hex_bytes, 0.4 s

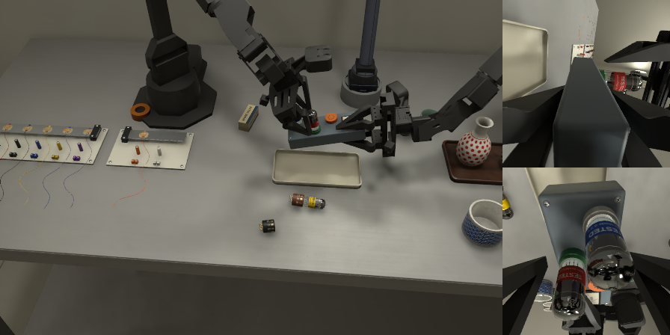R 106 649 763, 55 83 1, 6 -5 100, 66. L 174 670 748, -98 19 6, -19 -98 -6, 32. Camera 786, -1 72 70, 100 2 0

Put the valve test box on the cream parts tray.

7FD80283A7FB7F880001B800800800800800800954
